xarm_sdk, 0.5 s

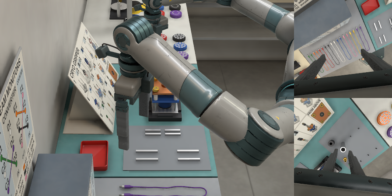R 681 -238 932, -1 0 -100, -54 -84 0, 37. L 452 560 1212, 0 0 -100, 0 -100 0, 128. Base. Camera 105 1450 1979, 27 -77 -58, -94 -34 1
right.set_servo_cartesian([680.7, -238.4, 931.9, 179.7, 0.2, -32.8])
right.set_gripper_position(248)
left.set_servo_cartesian([451.9, 559.8, 1211.6, 180.0, 0.1, 0.1])
left.set_gripper_position(850)
base.move(0.0, 0.0, 0.0)

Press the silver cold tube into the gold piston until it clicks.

right.set_servo_cartesian([682.7, -240.3, 918.8, 179.7, -0.3, -32.4])
left.set_servo_cartesian([451.7, 560.1, 1211.6, 180.0, 0.1, 0.1])
base.move(0.0, -0.1, 0.0)
